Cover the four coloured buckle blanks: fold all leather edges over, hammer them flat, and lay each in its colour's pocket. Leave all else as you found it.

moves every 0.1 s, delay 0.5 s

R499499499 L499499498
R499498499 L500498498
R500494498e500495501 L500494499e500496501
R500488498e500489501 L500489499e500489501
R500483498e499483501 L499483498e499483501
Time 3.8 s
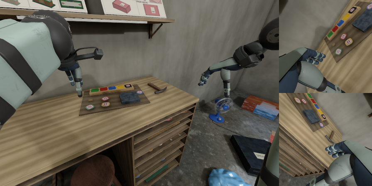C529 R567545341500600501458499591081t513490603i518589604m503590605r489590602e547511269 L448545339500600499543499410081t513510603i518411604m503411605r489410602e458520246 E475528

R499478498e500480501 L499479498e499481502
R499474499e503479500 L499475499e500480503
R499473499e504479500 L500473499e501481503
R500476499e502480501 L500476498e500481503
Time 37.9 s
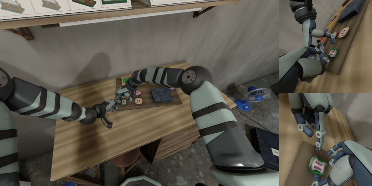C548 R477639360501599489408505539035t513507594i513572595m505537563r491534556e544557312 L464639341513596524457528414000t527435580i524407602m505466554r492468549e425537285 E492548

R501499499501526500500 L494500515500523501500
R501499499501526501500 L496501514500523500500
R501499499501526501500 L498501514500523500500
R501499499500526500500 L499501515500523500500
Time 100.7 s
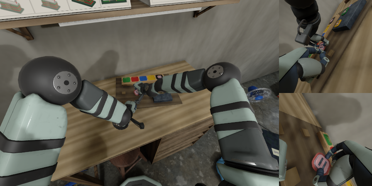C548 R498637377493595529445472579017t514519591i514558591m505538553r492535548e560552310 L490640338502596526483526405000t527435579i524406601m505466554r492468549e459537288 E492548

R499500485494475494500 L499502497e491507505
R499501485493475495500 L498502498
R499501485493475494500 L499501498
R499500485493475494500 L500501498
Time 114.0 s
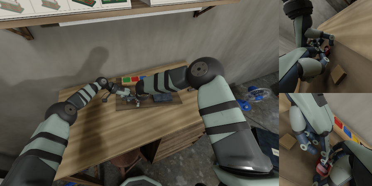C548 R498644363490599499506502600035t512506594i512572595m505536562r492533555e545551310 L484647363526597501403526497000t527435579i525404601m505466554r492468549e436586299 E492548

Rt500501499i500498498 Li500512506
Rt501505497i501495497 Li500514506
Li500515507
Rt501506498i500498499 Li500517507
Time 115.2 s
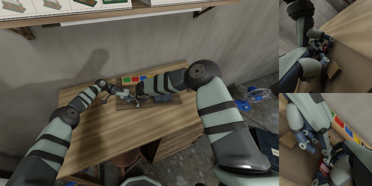C548 R498646364490599500506500600027t513513590i513569591m505536562r492533555e545552311 L483648364530595502405530496000t527435579i525400598m505466554r492468549e437590299 E492548

R501496501t500505499i500494499m500500497r500500498 Li498523507
R501496501r500500498 Li498524507
Rt501506499m500500497r500500498 Li497525507
R501496500499500501500r500500498 Li497526507
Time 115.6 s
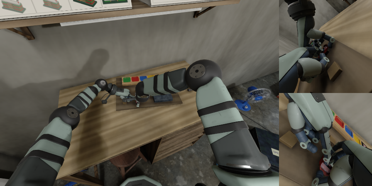C548 R498645363490599500506501600023t513515590i514565591m506536558r492533552e545552311 L484648364530595502405530497000t527435579i525401599m505466554r492468549e436590299 E492548

R501497500497500500500i501494498r500501498 Li497527507
R501498501497500500500
R501499501497500500500t500503500i500497500m500501500 Li497528506
R501500501496500501500 Li497529506
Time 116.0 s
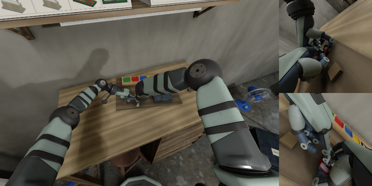C548 R498644363490599500506501600022t513516590i513565591m506536555r492534550e545552311 L484648364530595502405530497000t527435579i525403600m505466554r492468549e436590299 E492548

R501500501495500501500t500503499i500496499m500501501r499501500 Li497530506
R501500501495500500500t501505499i501494499
R501500501495500500500t501506498m500500499 Li497530506
R501500501496500500500i501494499r500501499
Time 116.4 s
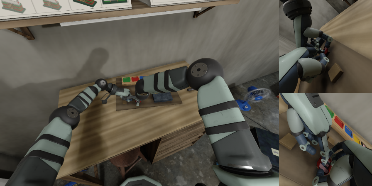C548 R498643363490599496506505600020t513517590i514564591m506537554r492534548e545551311 L484648364530595502405530497000t527435579i525404600m505466554r492468549e436590299 E492548

R501500500496500501500i501493498 Li497531506
Rt500503500
R501500499498500500500 Li496532506
Rt500494502i500499501m500499506r500498506 Li496533505
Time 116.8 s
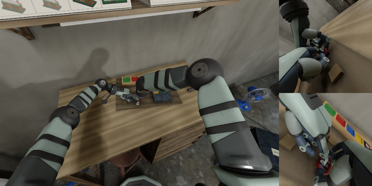C548 R498643363489599489506512599018t514519590i514562591m506538554r491535548e546551311 L484647364530595502405530497000t527435579i525405601m505466554r492468549e436590299 E492548

R500500499500500500500 Li495533505
R500501499505500500500r500499505
R501503499509500500500i500498500m500500505r500500504
hold
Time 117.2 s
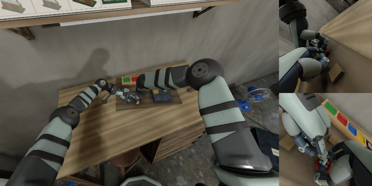C548 R498643363488598485506516599012t514525589i514561591m506537553r491536547e546551311 L484647364531595502405531497000t527435579i525405601m505466554r492468549e436590299 E492548

Ri500497499
hold
R501501501 L501500500500500500500
Ri500497499
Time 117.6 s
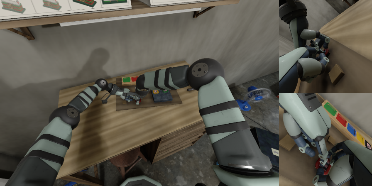C548 R498643364489599491506509599018t514518591i514562592m506536560r491534553e546551311 L484647364530595502405531497000t527435579i524406601m505466554r492468549e436590299 E492548

Li498527503
Ri500498500 Li497523501
Li497521501
R499500499 L497508498i497519501
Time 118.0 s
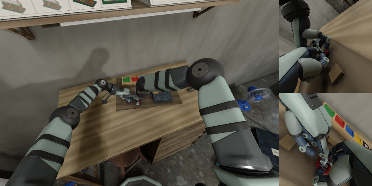C548 R498643364489599493506508600018t514518591i514561591m506536562r491534555e546551311 L485646363533594501406533497000t527435579i523412603m505466554r492468549e436590299 E492548

L496511498499500505500i497517501
R499501498502500500500 L496519496499499508500i497516501
R500500498t499498500i499501500 L496518495498499509500i497515502
R500499499501500499500t499494500i499505500 L497501495i497516503
